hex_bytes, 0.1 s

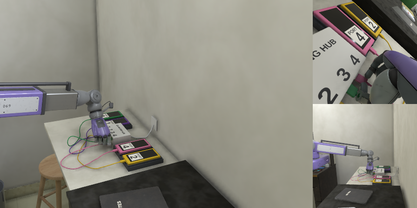R -218 768 1284, -3 99 12, 48 12 -87, 0, tips 18 35 105, 19 59 101, 7 33 70, -8 28 64, -17 31 57. Base. Camera 781, 1 39 92, 100 -3 0

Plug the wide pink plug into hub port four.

800800800800800800FFF800800800800800800800800800800800800800800800800800800
